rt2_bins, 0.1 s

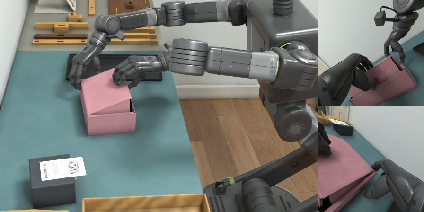R 657 -104 832, -2 30 -95, 81 56 16, 64, tips 15 8 124, 24 87 126, 7 86 125, -10 40 66, -21 39 59. L 535 -20 887, 59 7 -80, -80 -10 -60, 40, tips 15 -21 124, 21 -76 126, 4 -77 125, -13 -74 122, -27 -75 109. Base. Camera 611 1386 1722, -12 -83 -55, -99 10 5

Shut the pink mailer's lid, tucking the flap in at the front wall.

0 128 128 128 128 128 128 87 128 128 128 128 128 128 128 128 128 128 128 128 128 128 128 125 128 128 128 143 128 149 128 127 128 128 130 128 128 128 128 128 128 128 128 128 128 128 128 128
